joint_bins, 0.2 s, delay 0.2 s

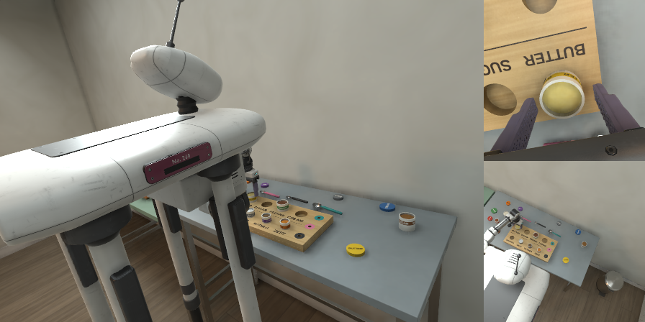R joints -91 93 88 108 -94 -91 -17, 626 285 76, 0 0 -100, 0 100 0, 68. Torso joints 668. Base. Camera -254 -603 649, 66 68 -31, 67 -72 -16

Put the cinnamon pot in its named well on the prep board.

124 127 126 107 130 124 152 130 128 128 128 128
